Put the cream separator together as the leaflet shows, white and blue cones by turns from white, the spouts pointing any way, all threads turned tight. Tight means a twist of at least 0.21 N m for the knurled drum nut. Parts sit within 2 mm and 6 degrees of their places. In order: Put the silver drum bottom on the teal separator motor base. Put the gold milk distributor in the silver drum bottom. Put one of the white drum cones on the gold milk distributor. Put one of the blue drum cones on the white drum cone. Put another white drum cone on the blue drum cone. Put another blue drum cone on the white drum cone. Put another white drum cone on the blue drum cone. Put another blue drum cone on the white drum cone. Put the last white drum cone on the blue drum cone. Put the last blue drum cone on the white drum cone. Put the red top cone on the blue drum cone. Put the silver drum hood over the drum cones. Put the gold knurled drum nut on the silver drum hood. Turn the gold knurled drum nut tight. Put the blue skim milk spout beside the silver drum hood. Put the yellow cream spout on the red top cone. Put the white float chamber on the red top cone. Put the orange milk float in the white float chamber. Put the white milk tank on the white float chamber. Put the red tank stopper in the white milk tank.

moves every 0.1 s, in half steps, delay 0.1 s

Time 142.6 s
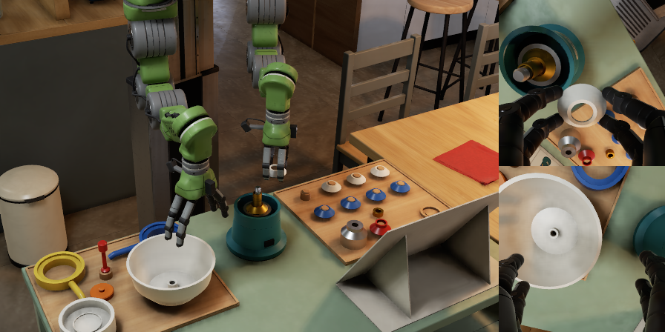C531 R477732574500600500565500576126t518426647i518574647m482574647r482426647e453694644 L521728628500600501514499599043t519530646i518471646m482471646r482529646e516690699

L459494444e487478450
L470514459e489494465
L480520471e493504478
L491514486
L499506499
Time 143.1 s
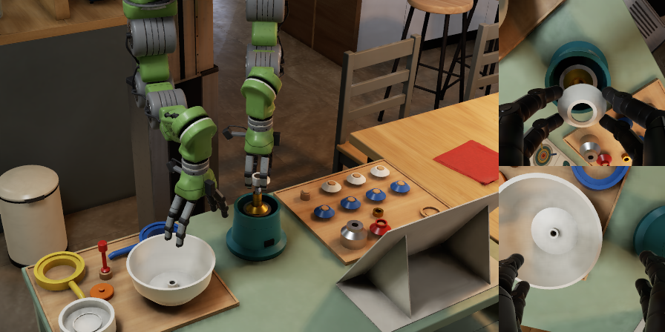C531 R477732574500600500565500576126t518426647i518574647m482574647r482426647e453694644 L512729616500600501514499599043t519530646i518471646m482471646r482529646e513687690

hold
hold
hold
hold
hold
L502500504
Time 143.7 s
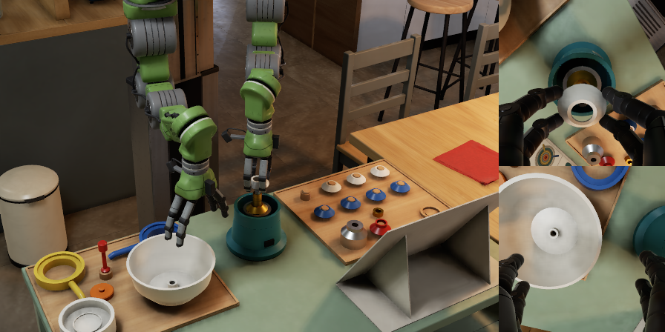C531 R477732574500600500565500576126t518426647i518574647m482574647r482426647e453694644 L512729616500600500515500599043t519530646i518471646m482471646r482529646e514687690

hold
hold
hold
L500506503
L500514503
L500534503
